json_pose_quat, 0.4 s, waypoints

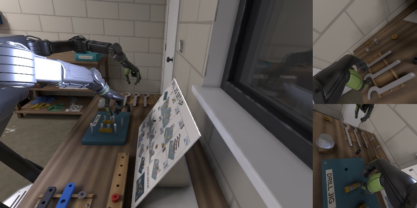R 491 26 74, 0 0 -100, 70 71 0, 16, tips 15 32 124, 24 63 125, 7 62 125, -10 40 66, -21 39 59. L 559 344 124, 0 0 -100, -100 -1 0, 26, tips 15 -26 124, 24 -67 126, 6 -68 126, -10 -40 66, -21 -39 60. Base. Camera 638 -717 478, 7 90 -43, 100 -5 6
{"right": {"position": [0.491, 0.026, 0.074], "rotation": [0.002, -0.380, -0.925, 0.001], "gripper": 0.016, "thumb": [0.015, 0.032, 0.124], "index": [0.024, 0.063, 0.125], "middle": [0.007, 0.062, 0.125], "ring": [-0.010, 0.040, 0.066], "little": [-0.021, 0.039, 0.059]}, "left": {"position": [0.559, 0.344, 0.124], "rotation": [0.001, 0.710, -0.704, -0.001], "gripper": 0.026, "thumb": [0.015, -0.026, 0.124], "index": [0.024, -0.067, 0.126], "middle": [0.006, -0.068, 0.126], "ring": [-0.010, -0.040, 0.066], "little": [-0.021, -0.039, 0.060]}, "base": [0.000, 0.000, 0.000]}

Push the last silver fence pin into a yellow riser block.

{"right": {"position": [0.487, 0.031, 0.088], "rotation": [0.002, -0.381, -0.925, 0.002], "gripper": 0.060, "thumb": [0.015, 0.007, 0.124], "index": [0.024, 0.080, 0.125], "middle": [0.007, 0.080, 0.125], "ring": [-0.010, 0.040, 0.065], "little": [-0.021, 0.040, 0.059]}, "left": {"position": [0.560, 0.344, 0.123], "middle": [0.007, -0.068, 0.126]}}
